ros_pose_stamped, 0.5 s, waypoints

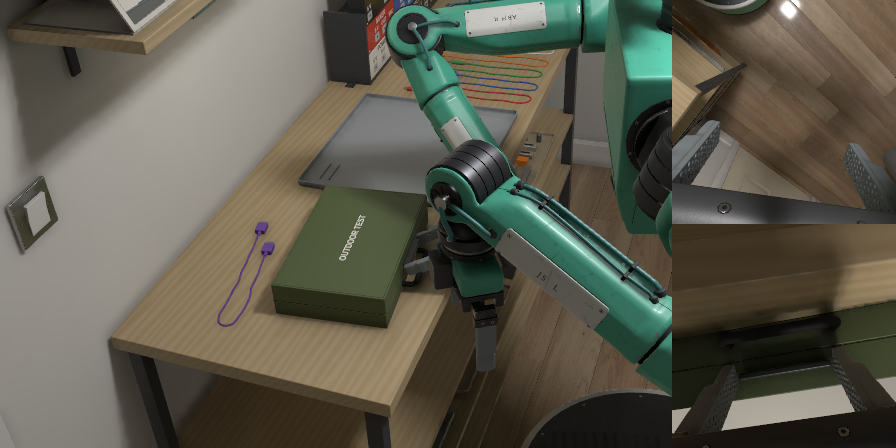R 465 -18 52, 86 -13 -50, 15 99 0, 84. L 342 491 343, -1 0 -100, -30 96 0, 110. Base. Camera 295 1333 1118, 19 -79 -59, -98 -16 -10
right_pose: {position: {x: 0.4646, y: -0.0181, z: 0.0517}, orientation: {x: 0.065, y: 0.864, z: -0.038, w: 0.498}}
right_gripper: {position: 0.0835}
left_pose: {position: {x: 0.3420, y: 0.4909, z: 0.3430}, orientation: {x: 0.150, y: -0.989, z: -0.001, w: 0.003}}
left_gripper: {position: 0.1100}
base: {forward: 0.0000, left: 0.0000, turn_left: 0.000}

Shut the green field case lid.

right_pose: {position: {x: 0.4536, y: -0.0158, z: 0.0663}, orientation: {x: 0.063, y: 0.871, z: -0.041, w: 0.486}}
right_gripper: {position: 0.0999}
left_pose: {position: {x: 0.3421, y: 0.4908, z: 0.3429}, orientation: {x: 0.150, y: -0.989, z: -0.001, w: 0.003}}
base: {forward: -0.0001, left: 0.0000, turn_left: 0.000}
